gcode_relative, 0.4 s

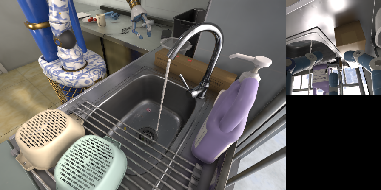R 418 286 953, 62 -17 -77, 67 63 40, 42, tips 0 -29 146, 25 14 146, -25 15 146. Base. Camera 870 -338 1234, -43 57 -70, 79 61 2

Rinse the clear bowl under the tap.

G91 G1 X-9.9 Y74.3 Z-13.4 A14.7 B-2.0 C-8.1 S41.7
